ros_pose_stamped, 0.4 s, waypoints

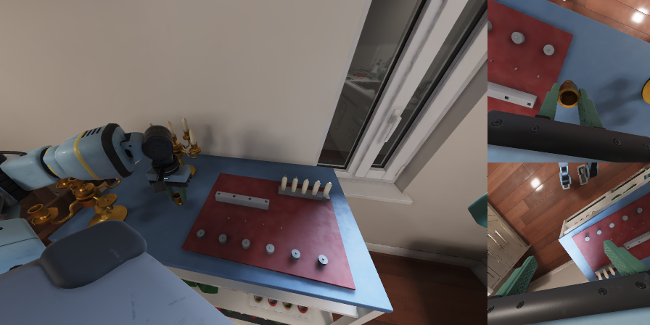R 335 -146 480, 0 0 -100, 0 100 0, 110. L 373 417 173, 1 2 -100, -43 90 1, 29. Base. Head 30 36. Camera 165 44 586, 70 40 -59, 50 -87 0
right_pose: {position: {x: 0.3347, y: -0.1465, z: 0.4795}, orientation: {x: 0.001, y: 1.000, z: 0.002, w: 0.001}}
right_gripper: {position: 0.1100}
left_pose: {position: {x: 0.3732, y: 0.4171, z: 0.1732}, orientation: {x: -0.221, y: 0.975, z: 0.007, w: 0.007}}
left_gripper: {position: 0.0294}
base: {forward: 0.0000, left: 0.0000, turn_left: 0.000}
head: {pan: 0.525, tilt: 0.635}

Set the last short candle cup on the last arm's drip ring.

right_pose: {position: {x: 0.3346, y: -0.1466, z: 0.4796}, orientation: {x: 0.001, y: 1.000, z: 0.001, w: 0.002}}
left_pose: {position: {x: 0.2962, y: 0.5474, z: 0.2189}, orientation: {x: -0.453, y: 0.891, z: 0.017, w: 0.009}}
left_gripper: {position: 0.0001}
